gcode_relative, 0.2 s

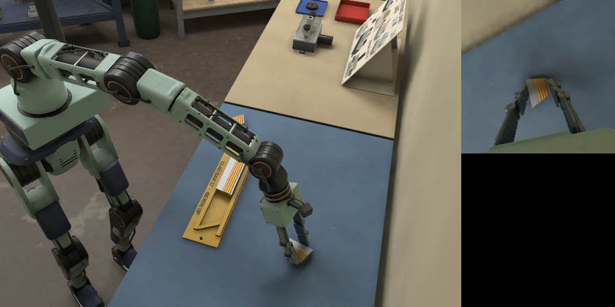R 803 190 895, 39 7 -92, 17 -99 0, 49. Camera 1077 -382 1852, -47 53 -71, 74 67 1

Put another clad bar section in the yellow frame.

G91 G1 X-0.9 Y0.0 Z10.1 A0.0 B0.1 C0.5 S39.2
